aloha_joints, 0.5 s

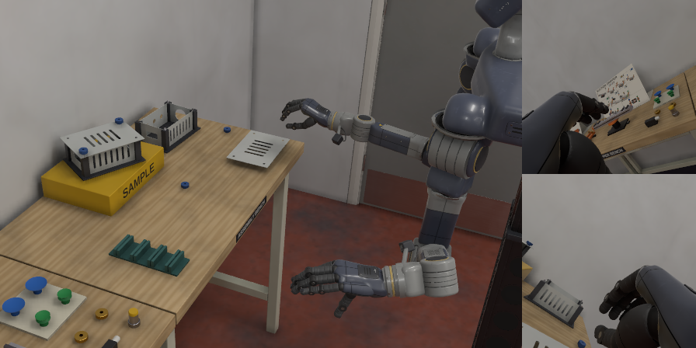R joints 43 9 -33 83 -79 10 85, 623 -276 1003, 82 0 -57, 57 0 82, 14, tips 15 32 125, 21 61 126, 4 61 125, -12 62 122, -28 64 109. L joints 73 4 25 115 72 -87 -59, 258 519 1077, 61 21 -76, -72 -26 -64, 96, tips 15 12 123, 21 -106 124, 4 -106 125, -13 -107 122, -28 -104 102. Torso joints 681. Base. Camera -2 1518 2009, 31 -79 -54, -92 -39 4
[1.278, 0.064, 0.435, 2.015, 1.253, -1.521, -1.038, 1.00, 0.015, 0.012, 0.123, 0.021, -0.106, 0.124, 0.004, -0.106, 0.125, -0.013, -0.107, 0.122, -0.028, -0.104, 0.102, 0.748, 0.162, -0.573, 1.451, -1.382, 0.181, 1.476, 0.15, 0.015, 0.032, 0.125, 0.021, 0.061, 0.126, 0.004, 0.061, 0.125, -0.012, 0.062, 0.122, -0.028, 0.064, 0.109, 0.681, 0.000, 0.000, 0.000]

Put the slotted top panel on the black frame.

[1.280, 0.065, 0.437, 2.015, 1.256, -1.525, -1.038, 1.00, 0.015, 0.012, 0.123, 0.021, -0.106, 0.124, 0.004, -0.106, 0.125, -0.013, -0.107, 0.122, -0.028, -0.104, 0.102, 0.639, 0.153, -0.450, 1.373, -1.063, 0.220, 1.129, 0.15, 0.015, 0.032, 0.125, 0.021, 0.062, 0.126, 0.004, 0.061, 0.125, -0.012, 0.062, 0.122, -0.028, 0.064, 0.109, 0.681, -0.003, 0.000, -0.001]
